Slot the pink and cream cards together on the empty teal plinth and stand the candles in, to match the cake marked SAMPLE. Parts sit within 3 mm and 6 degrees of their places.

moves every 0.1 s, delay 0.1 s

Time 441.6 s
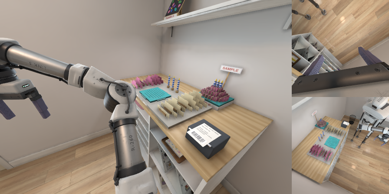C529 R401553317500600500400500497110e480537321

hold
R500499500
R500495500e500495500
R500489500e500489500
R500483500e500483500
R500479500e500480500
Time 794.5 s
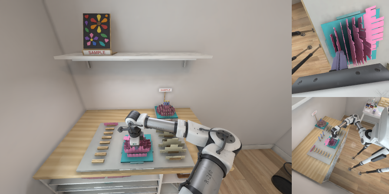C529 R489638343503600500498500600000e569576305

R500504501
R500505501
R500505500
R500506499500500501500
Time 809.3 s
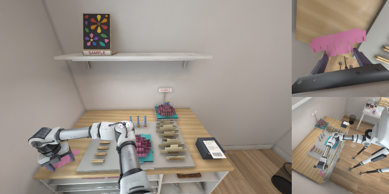C529 R387647323500600500584500555079e476591332

R490500483500528501500
R491505484500525501500
R492512485500520500500
R493518487499514500500
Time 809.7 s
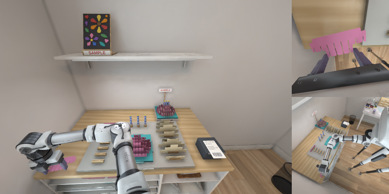C529 R382647316499600501598501517079e472592330

R495522490499508500500
R497522493500504501500
R498518495e497513497
R499511497
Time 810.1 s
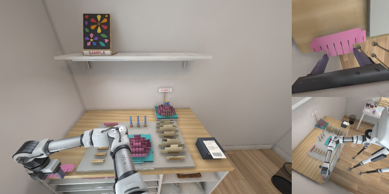C529 R380655312499600500600501503079e469596328

R500505499
R500502500
hold
hold
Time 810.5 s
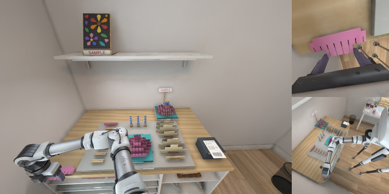C529 R380658311498600500600502503079e469598328

hold
R500502500
R500504500
R500505500
R500504500
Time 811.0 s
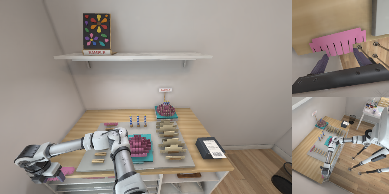C529 R380659311498600500600502503079e469599328

R500503500
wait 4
R500501500
hold
R500501500
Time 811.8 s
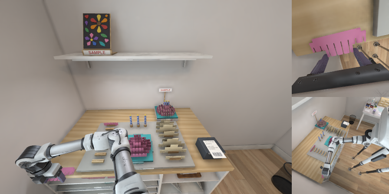C529 R380660311498600500600502503079e469600328

R500500500
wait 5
R500500500500500500511
hold
hold
hold
